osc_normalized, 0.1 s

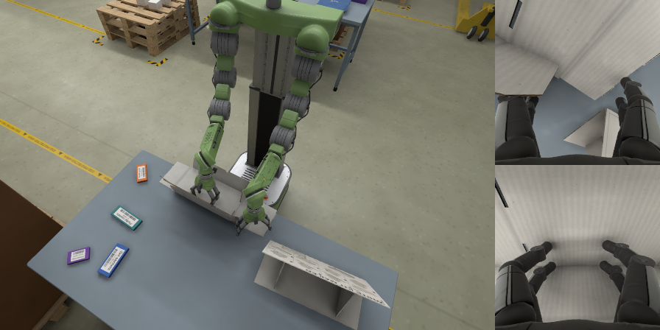R 594 -36 821, 21 1 -98, 0 100 1, 75, tips 19 -46 146, 18 46 146, -18 45 146, -18 -45 146. L 627 243 832, 10 8 -99, -62 79 0, 126, tips 18 74 147, 18 -74 146, -18 -73 146, -18 74 147. Base. Camera 1080 416 1959, -54 -25 -80, -46 89 2

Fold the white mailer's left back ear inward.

[0.000, 0.000, 0.000, 0.000, 0.000, 0.000, -0.17, 0.000, 0.000, 0.000, 0.000, 0.000, 0.000, 0.000, 0.000, 0.000, 0.000, 0.000, 0.000, -0.051, -0.005, 0.027, -0.005, 0.002, -0.068, -1.00, 0.000, 0.000, 0.000, 0.000, 0.000, 0.000, 0.000, 0.000, 0.000, 0.000, 0.000, 0.000, 0.000, 0.000, 0.000]
